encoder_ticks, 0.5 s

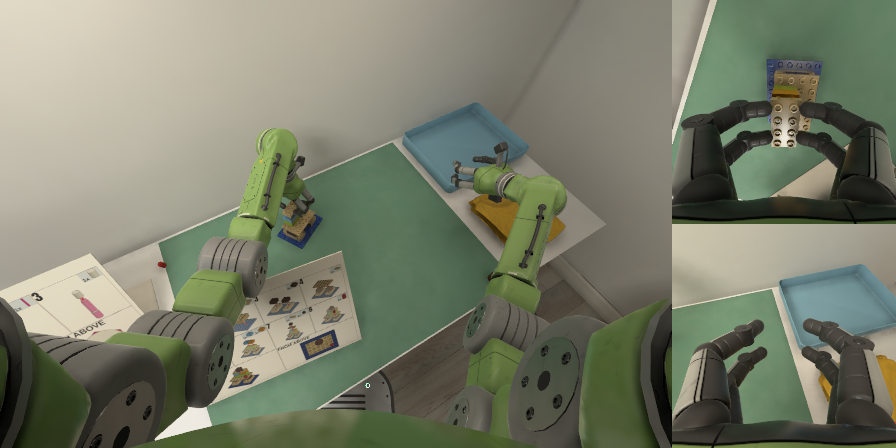R joints 30 -14 66 41 62 -67 51, 646 -358 222, 79 21 -57, 26 -97 0, 42, tips 19 -29 147, 18 29 146, -18 29 147, -18 -29 147. L joints -7 22 27 43 37 -111 105, 599 129 104, 1 -3 -100, -47 -88 2, 26, tips 18 22 130, 18 -19 129, -18 -20 129, -18 22 130. Torso joints 798. Base. Head 0 60. Camera 101 -1 866, 50 0 -87, 0 -100 0
2393,1894,2799,2515,2756,1285,2624,42,19,-29,147,18,29,146,-18,29,147,-18,-29,147,1971,2296,2357,2534,2474,785,3244,26,18,22,130,18,-19,129,-18,-20,129,-18,22,130,798,0,0,2048,2049,2731

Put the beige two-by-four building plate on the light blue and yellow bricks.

2393,1895,2798,2514,2756,1285,2624,42,19,-30,147,18,29,147,-18,29,146,-18,-29,147,1970,2304,2338,2525,2460,814,3229,11,18,11,124,18,0,118,-18,-1,118,-18,1,118,798,0,0,2048,2049,2731
